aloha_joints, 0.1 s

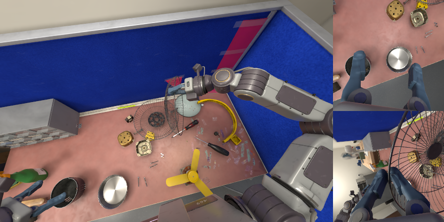R joints 124 57 67 109 25 -24 173, 449 -111 379, 36 79 -50, 6 -55 -83, 1. L joints 164 -13 -77 140 -60 -40 107, 240 342 342, 36 -22 -91, -62 -78 -5, 72. Torso joints 480. Base. Head -17 66. Camera 217 -17 750, 39 -12 -91, -29 -96 0
[2.864, -0.224, -1.348, 2.438, -1.053, -0.702, 1.872, 1.00, 2.170, 0.996, 1.167, 1.907, 0.438, -0.414, 3.019, 0.01, 0.480, 0.000, 0.000, 0.000, -0.292, 1.149]

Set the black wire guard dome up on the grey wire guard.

[2.863, -0.223, -1.347, 2.438, -1.053, -0.702, 1.871, 1.00, 1.793, 1.036, 1.504, 1.923, 0.375, -0.287, 3.025, 0.00, 0.481, 0.000, 0.000, 0.000, -0.291, 1.149]
